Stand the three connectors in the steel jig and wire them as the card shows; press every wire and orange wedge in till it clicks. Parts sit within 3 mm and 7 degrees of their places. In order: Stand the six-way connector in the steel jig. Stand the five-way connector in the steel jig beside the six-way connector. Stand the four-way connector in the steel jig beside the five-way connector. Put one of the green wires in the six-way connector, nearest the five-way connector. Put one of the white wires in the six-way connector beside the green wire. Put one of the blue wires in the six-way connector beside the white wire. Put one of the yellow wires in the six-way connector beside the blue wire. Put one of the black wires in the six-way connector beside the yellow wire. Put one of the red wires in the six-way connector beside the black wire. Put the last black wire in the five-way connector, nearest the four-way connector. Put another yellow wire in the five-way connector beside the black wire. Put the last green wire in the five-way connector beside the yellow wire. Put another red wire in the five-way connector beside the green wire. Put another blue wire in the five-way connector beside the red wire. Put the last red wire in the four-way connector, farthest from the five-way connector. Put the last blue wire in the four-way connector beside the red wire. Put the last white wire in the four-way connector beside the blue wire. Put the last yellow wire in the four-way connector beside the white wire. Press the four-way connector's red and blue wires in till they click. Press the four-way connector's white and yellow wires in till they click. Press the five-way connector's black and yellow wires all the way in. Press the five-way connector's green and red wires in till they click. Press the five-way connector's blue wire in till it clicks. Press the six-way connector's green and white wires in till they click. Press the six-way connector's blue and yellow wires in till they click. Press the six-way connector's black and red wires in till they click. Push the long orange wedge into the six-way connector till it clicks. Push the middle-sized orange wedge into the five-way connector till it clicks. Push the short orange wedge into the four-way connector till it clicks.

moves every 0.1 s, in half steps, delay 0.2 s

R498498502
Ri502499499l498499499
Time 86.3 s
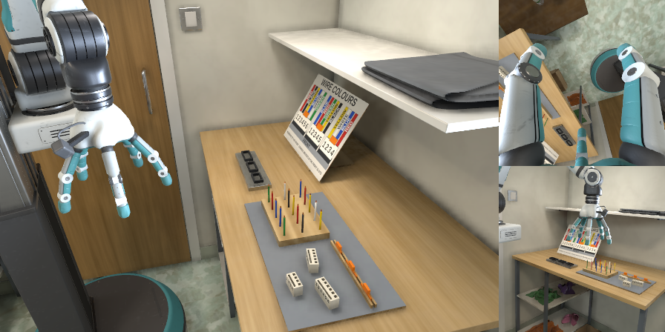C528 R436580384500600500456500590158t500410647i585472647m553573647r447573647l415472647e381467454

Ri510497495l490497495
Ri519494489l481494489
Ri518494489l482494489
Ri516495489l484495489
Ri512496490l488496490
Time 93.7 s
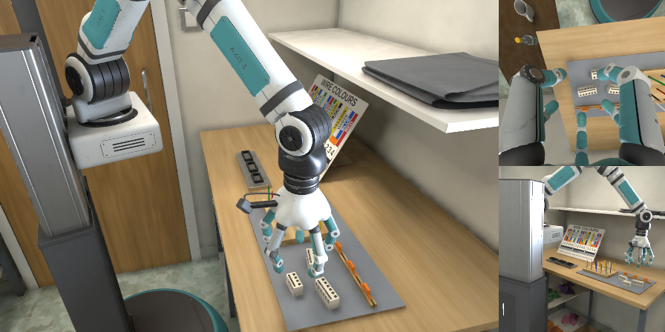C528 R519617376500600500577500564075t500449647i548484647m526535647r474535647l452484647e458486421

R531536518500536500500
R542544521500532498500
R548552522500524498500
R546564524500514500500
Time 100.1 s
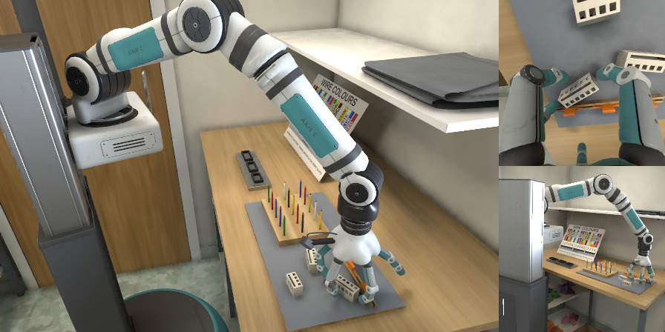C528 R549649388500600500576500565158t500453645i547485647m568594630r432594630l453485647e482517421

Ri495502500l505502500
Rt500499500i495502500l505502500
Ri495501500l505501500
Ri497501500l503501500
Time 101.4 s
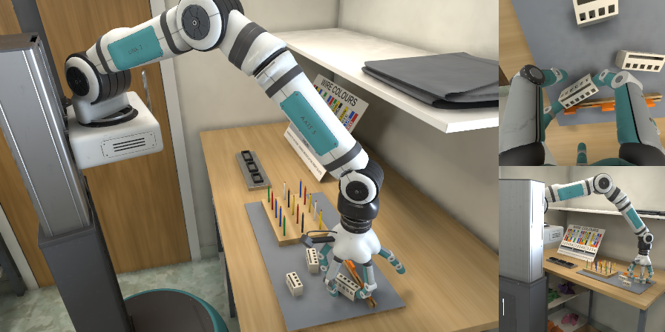C528 R549647388500600500576500565158t500451646i538488647m568594630r432594630l462488647e481516421

R458410521500502500500
R454422550
R458450580500506502500
R464476599500508502500
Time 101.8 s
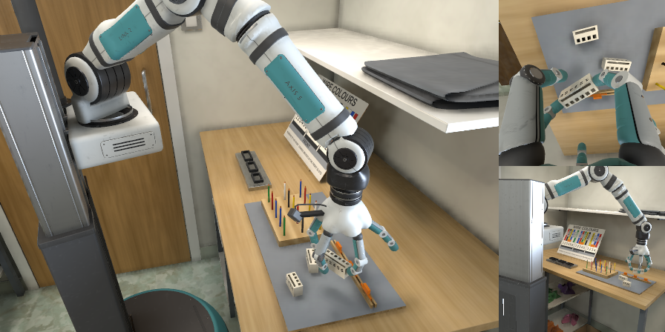C528 R542630390501600500577500564158t500451646i538488647m568594630r432594630l462488647e475502424

R466490607502508502500
R466492609502510500500
R464492609500510500500
R464492609500512500500
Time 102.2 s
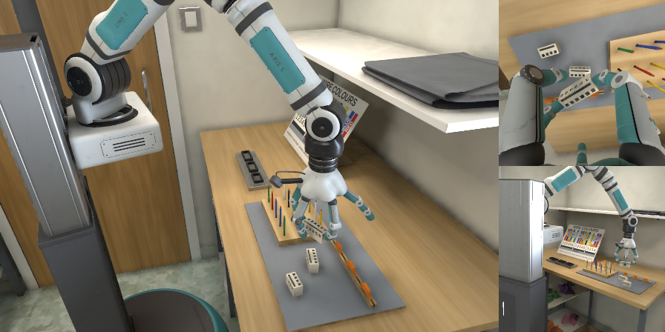C528 R534625411500600500580500560158t500451646i538488647m568594630r432594630l462488647e469489434

R464492607502512500500
R464492607502512500500
R466492607502512500500
R466492607500514502500
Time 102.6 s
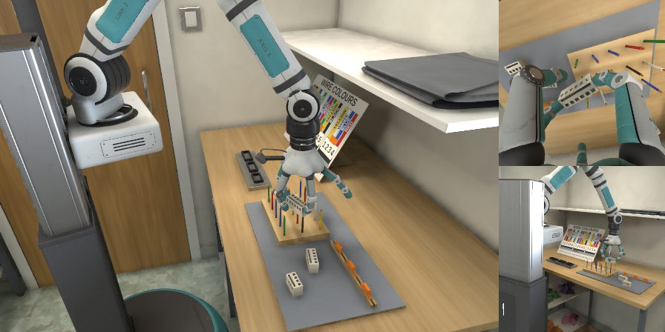C528 R527624435501600500585500553158t500451646i538488647m568594630r432594630l462488647e465482446

R466492607500514502500
R466492607502514500500
R466492607502512500500
R466492607502512500500
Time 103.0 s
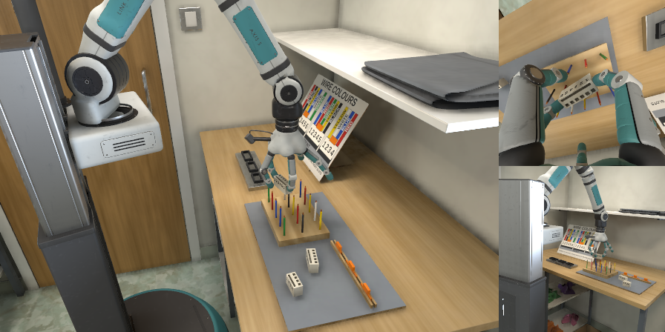C528 R520623458500600499590500544158t500451646i538488647m568594630r432594630l462488647e461478457

R466494607502514500500
R466494607502514500500
R466492607502512502500
R466492605502510502500
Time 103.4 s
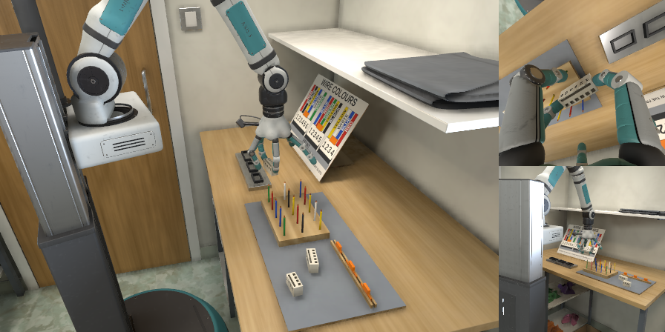C528 R513622482501600499594500534158t500451646i538488647m568594630r432594630l462488647e457475468

R468492605502510500500
R468492607502510500500
R468492607502510500500
R468494605502508500500
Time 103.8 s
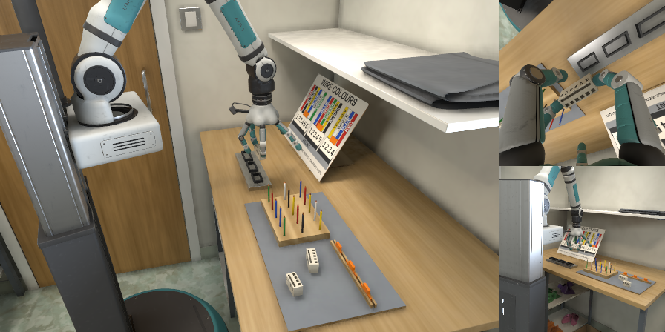C528 R506620505500600499597500526158t500451646i538488647m568594630r432594630l462488647e453474479

R468494605502506500500
R468492607502504502500
R468492607
R468500601
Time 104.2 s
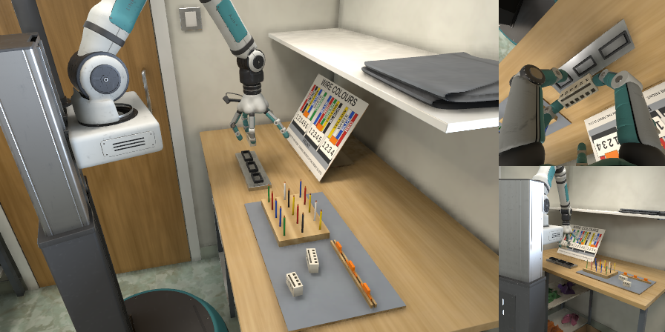C528 R499619528501600499598499520158t500451646i538488647m568594630r432594630l462488647e449476489

R473526586
R479558568
R489582537
R495586510
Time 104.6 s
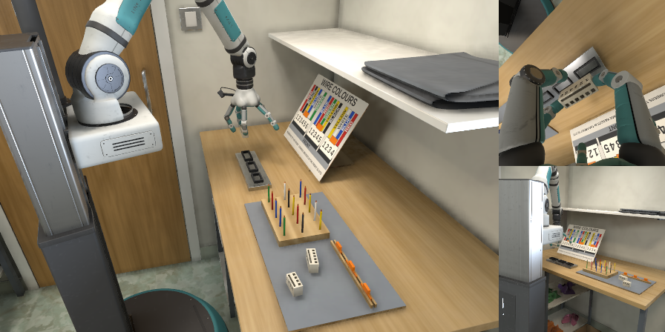C528 R493623549500600499598500520158t500451646i538488647m568594630r432594630l462488647e447480500

R498566498
R500538496
R500516496
hold
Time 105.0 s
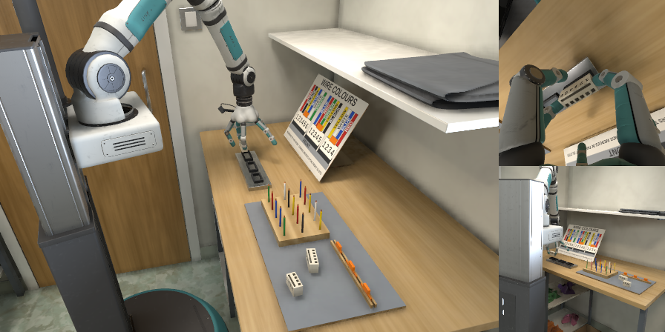C528 R492639553500600500598500520158t500451646i538488647m568594630r432594630l462488647e453491509

hold
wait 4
R502498496
hold
hold
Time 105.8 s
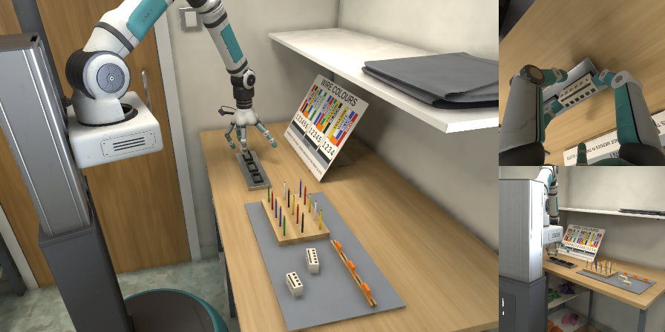C528 R492640552500600500598500520158t500451646i538488647m568594630r432594630l462488647e454492510

hold
R504502498
R510508497
R514512497500498500500
R514510497
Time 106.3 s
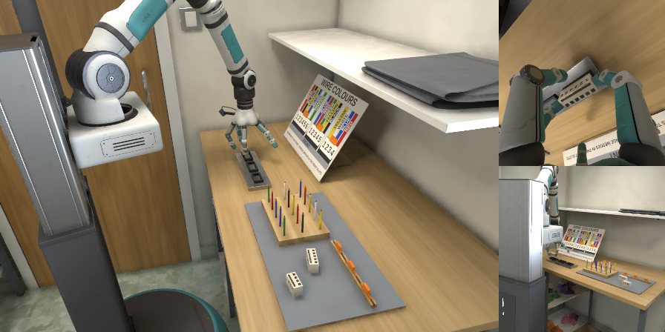C528 R493641552500600500598500520158t500451646i538488647m568594630r432594630l462488647e454493510

R508504497
hold
hold
hold
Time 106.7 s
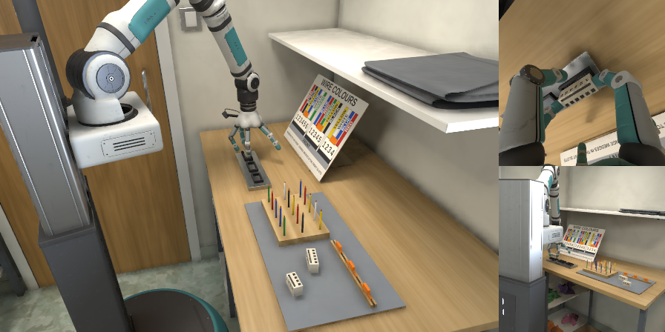C528 R495643552500600500598500521158t500451646i538488647m568594630r432594630l462488647e456495511

hold
R498500496502498500500
hold
R498502498
R498504498
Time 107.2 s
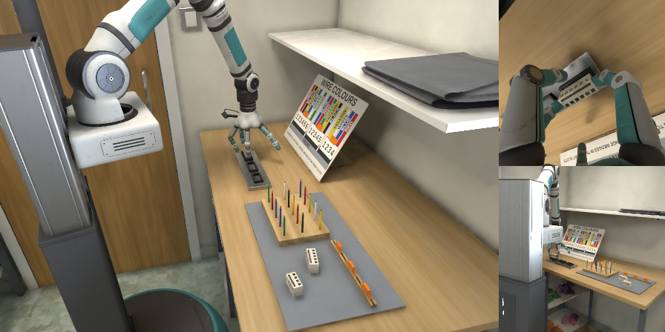C528 R495643552500600501598500522158t500451646i538488647m568594630r432594630l462488647e456495511

R498506498
R500506498
R500504498
R500504496
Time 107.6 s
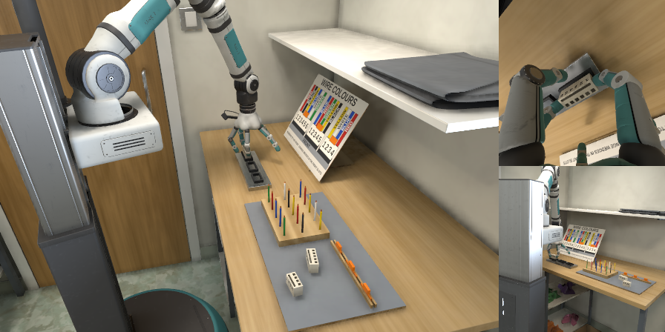C528 R494645552500600501598500522158t500451646i538488647m568594630r432594630l462488647e457496511

hold
hold
hold
R498502498t500498501i498500499l502500499
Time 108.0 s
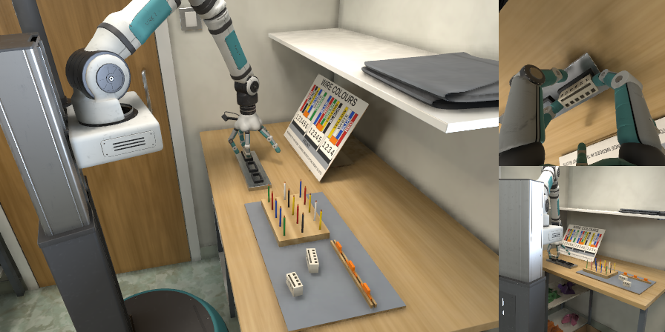C528 R495646552500600501598500522158t500451646i538488647m568594630r432594630l462488647e457497511

R498506498i497499498l503500499
R500506498i496499498l504500498
R500504498i494499498l506501498
Ri493500498l507501498
Ri492501499l508501498
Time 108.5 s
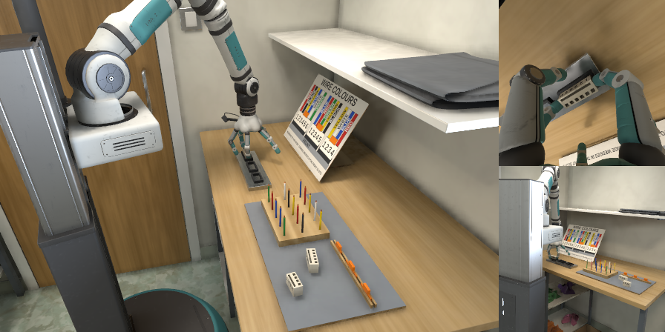C528 R495647552500600501598500522158t500449647i538488646m568594630r432594630l462488647e458498512

hold
hold
Ri513496499m492489510r508489510l486495500
Ri511496499m488484513r512484513
